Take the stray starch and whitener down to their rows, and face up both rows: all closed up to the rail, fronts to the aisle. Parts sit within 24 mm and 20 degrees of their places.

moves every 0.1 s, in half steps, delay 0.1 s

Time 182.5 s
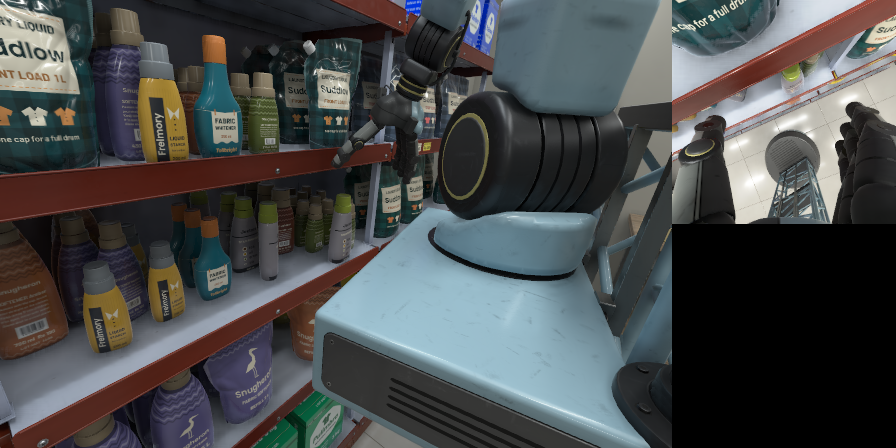C520 R526528442471590532591515540152t500408676i530590678m500590678r470590678e553381340

hold
R500496500t500503500i500497500m500497500r500497500
R500492500t500507500i500493500m500493500r500493500
R500492500t500510500i500490500m500490500r500490500
Rt500510499i500490499m500490499r500490499
Rt500509499i500490499m500490499r500490499
Rt500507500i500490500m500490500r500490500
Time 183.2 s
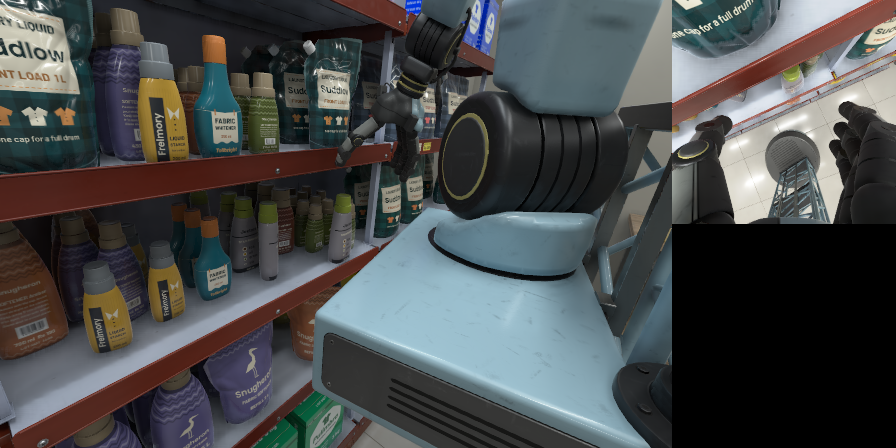C520 R526527442471590532591515540135t500419676i530577678m500577678r470577678e553381339

Rt500507500i500490500m500490500r500490500
Rt500507500i500489500m500489500r500489500
Rt500507500i500489500m500489500r500489500
Rt500508499i500489500m500489500r500489500 B495500500
Rt500508499i500489500m500489500r500489500 B485500500
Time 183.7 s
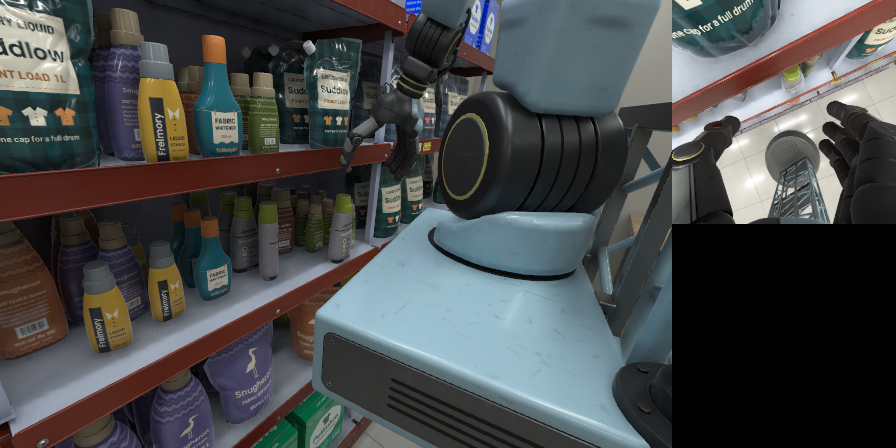C520 R526527442471590532591515540108t500429676i530561678m500561678r470561678e553381339

Rt500509499i500489500m500489500r500489500 B473500500
Rt500509500i500488500m500488500r500488500 B462500500
Rt500510500i500488500m500488500r500488500 B452500500
Rt500511500i500488500m500488500r500488500 B444500500
R503498499t500510500i500495500m500495500r500495500 B437500500
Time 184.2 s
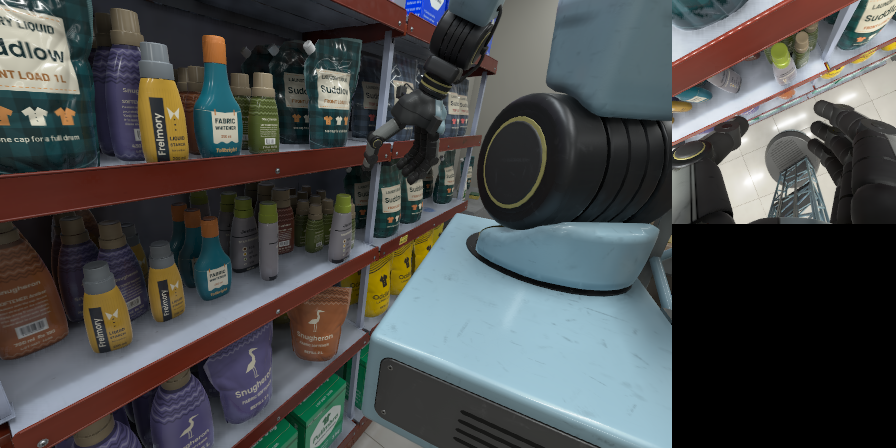C520 R540527434472590532591514540078t500442676i530544678m500544678r470544678e571381329

Rt500510500i500495500m500495500r500495500 B432500500
Rt500511500 B429500500
Rt500512500i500497500m500497500r500497500 B428500501
Rt500503500i500497500m500497500r500497500 B429500501
Rt500512498i500492499m500492499r500492499 B431500500
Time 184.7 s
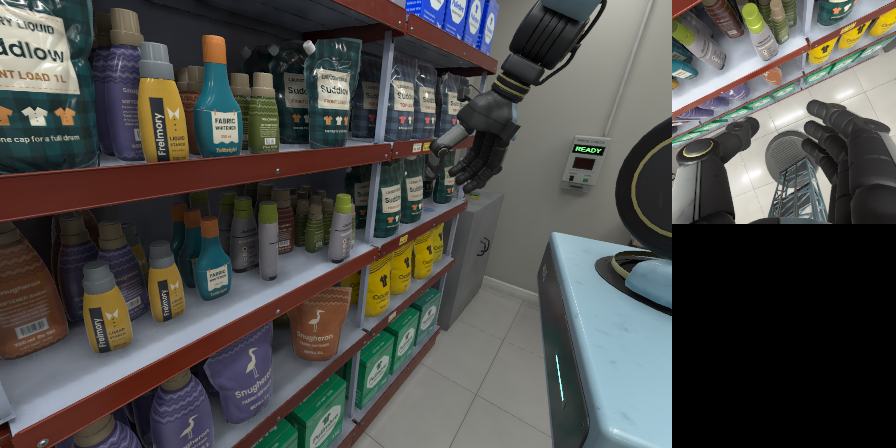C520 R571527417471590532591515540057t500457676i530537678m500537678r470537678e602381311

Rt500502500i500499500m500499500r500499500 B436500500
Rt500504500i500499500m500499500r500499500 B442500500
Rt500499501i500503501m500503501r500503501 B451500500
B460500500
Ri500502500m500502500r500502500 B471500500
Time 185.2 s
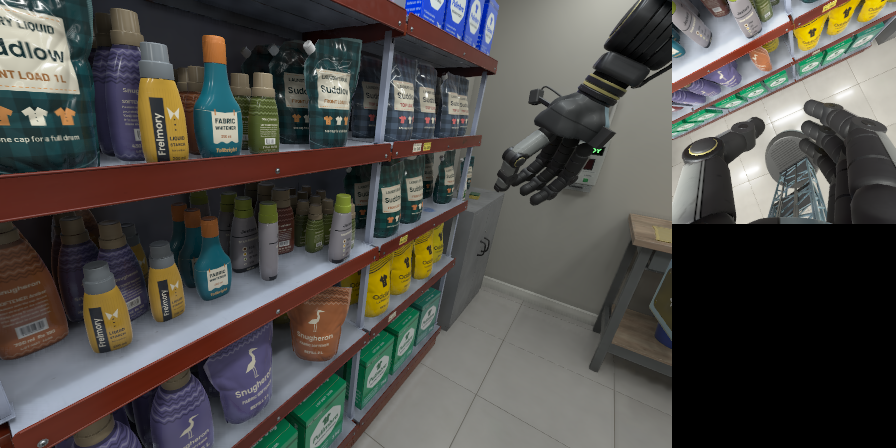C520 R597526402471590532591515540050t500461676i530535678m500535678r470535678e626381298

B482500500
hold
hold
hold
hold
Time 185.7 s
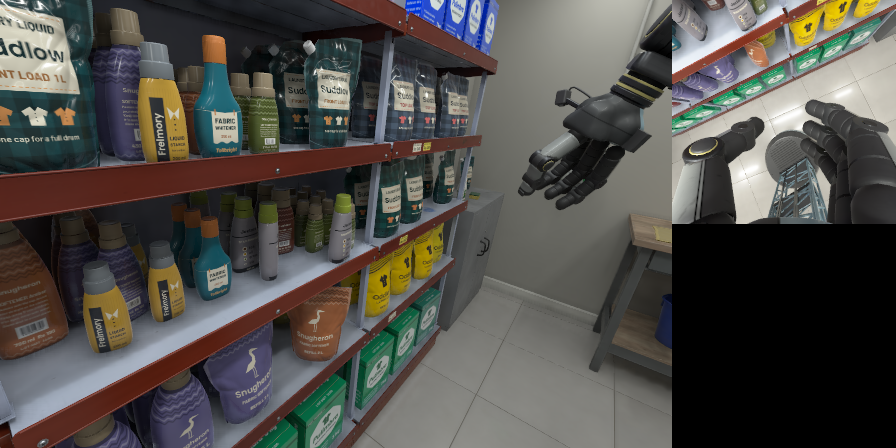C520 R602527399471590532591515540052t500461676i530536678m500536678r470536678e630381296

hold
hold
hold
hold
R500506500e500506500
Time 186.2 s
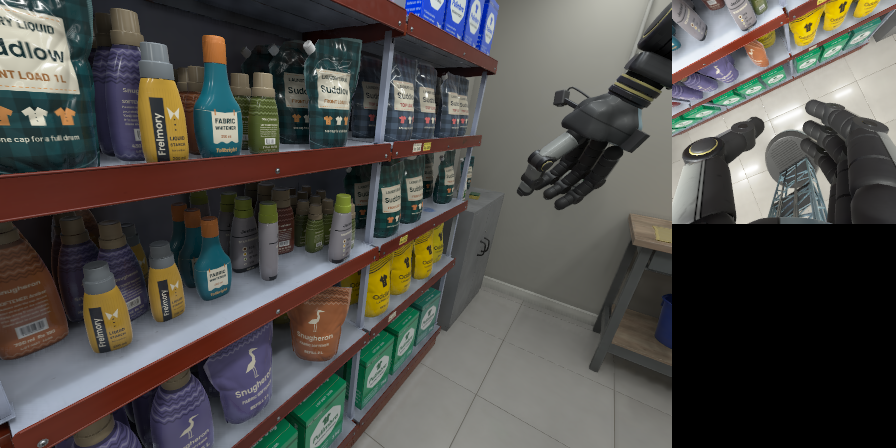C520 R602527399471590532591515540052t500461676i530536678m500536678r470536678e630381296

R500516500e500516500
R500528500e500530500
R500538500e501538498
R500546500e499544502
R500554500e499546510
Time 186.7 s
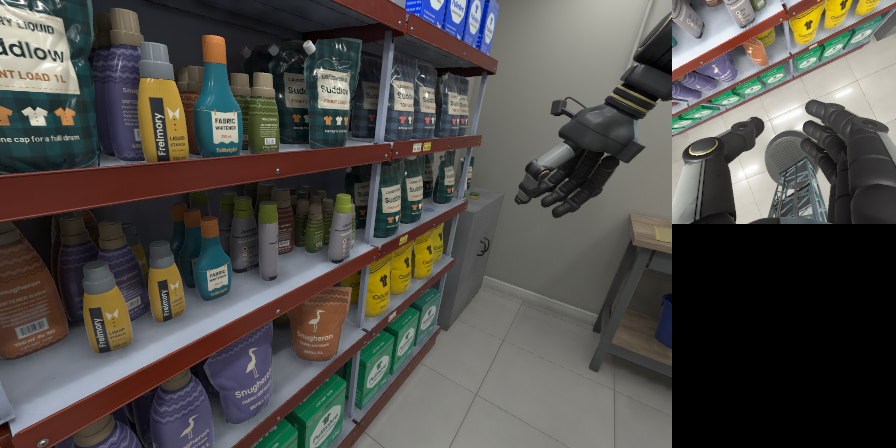C520 R602533399471590532591515540052t500461676i530536678m500536678r470536678e630389296

R500554500e499544510
R500548500e501544504
R502544501e500544500
R500544500e500544500
R500542500e501544498
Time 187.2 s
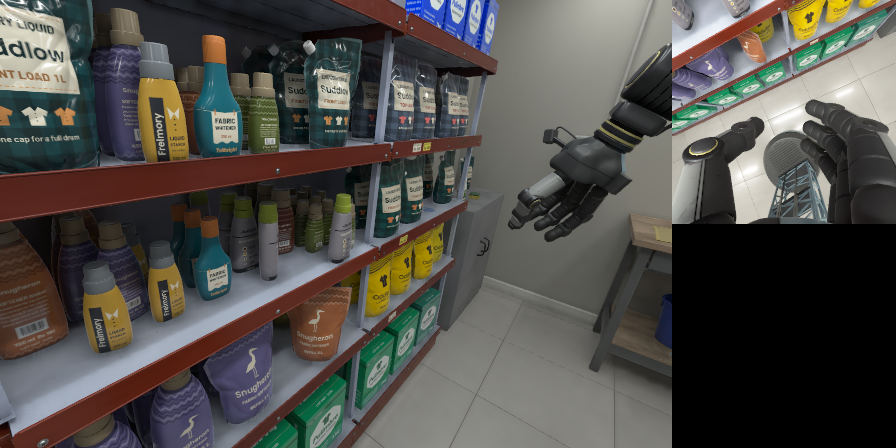C520 R602547399471590532591515540052t500461676i530536678m500536678r470536678e629400298

R500542500e501544498
R500542500e501544498
R500544500e500544500
R500542500e501544498
R500544500e500544500
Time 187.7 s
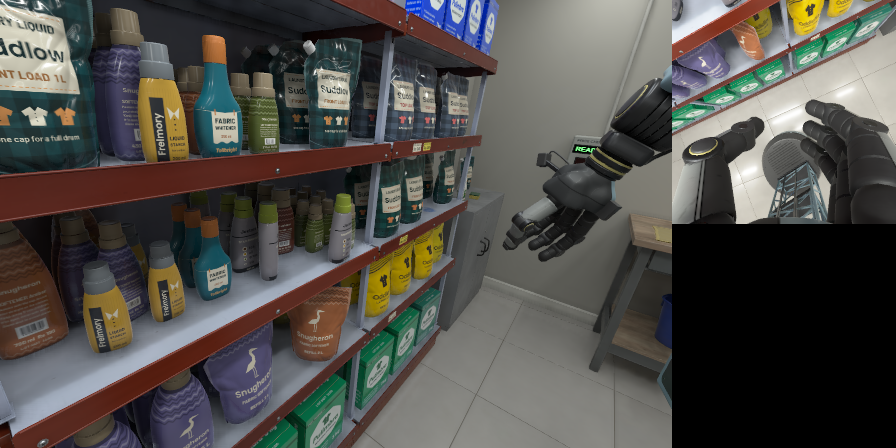C520 R602557399471590532591515540052t500461676i530536678m500536678r470536678e630411298

R500546500e500544500
R500546500e500546500
R500544500e499546497
R500544500e500546500
R500546500e500546500
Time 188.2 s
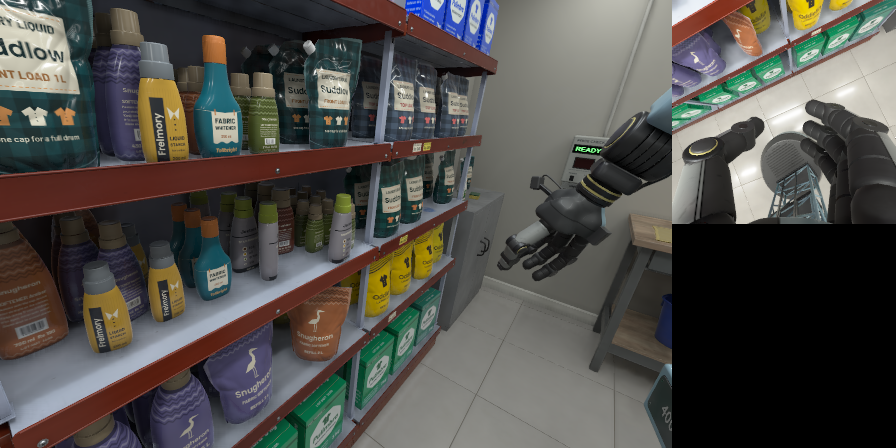C520 R602568399471590532591515540052t500461676i530536678m500536678r470536678e630422298

R500544500e501546498
R500544500e500546500
R500544500e500544500
R500542500e499544496
R500532500e500544485
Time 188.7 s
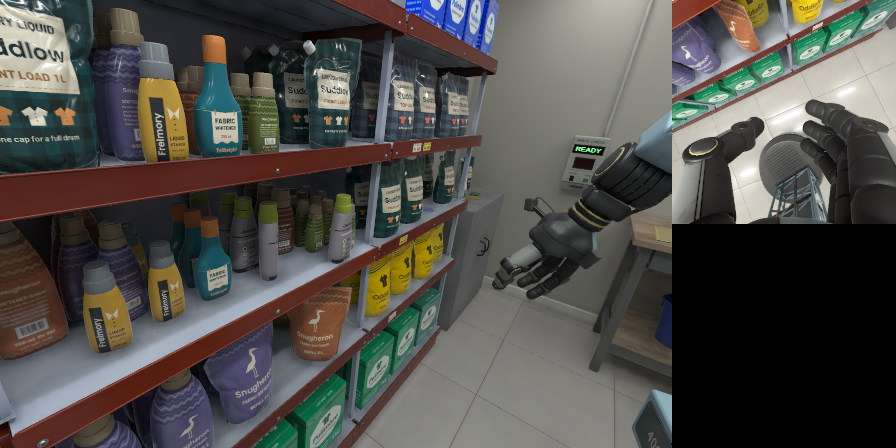C520 R602581399471590532591515540052t500461676i530536678m500536678r470536678e630434297

R501520498e502532488
Re502516494
hold
hold
R500502500
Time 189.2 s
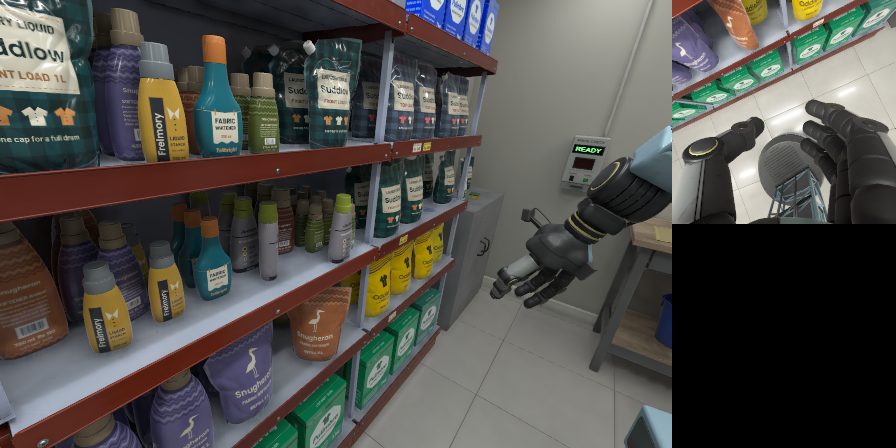C520 R602583399471590532591515540052t500461676i530536678m500536678r470536678e630438296

hold
hold
hold
R497500501
R497502503
R494502506503500499500
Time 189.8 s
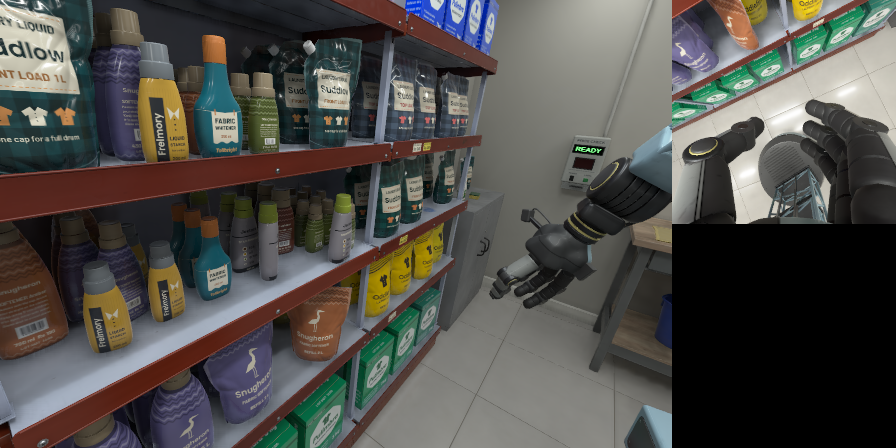C520 R602583400471590532591515540052t500461676i530536678m500536678r470536678e630438296

R489502509503500497500
R484502510505498497500
R481504513505498497500
R478504516508498496500
R473504519508498494500
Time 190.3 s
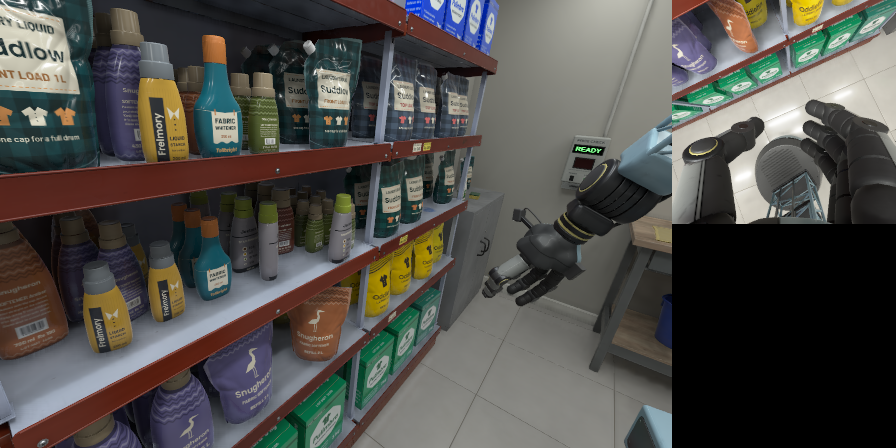C520 R598584403473590536591510541052t500461676i530536678m500536678r470536678e629438299

R469504520510498495500
R464502520509498497500
R460502521511496497500
R456502522512496495500
R449500522514496496500
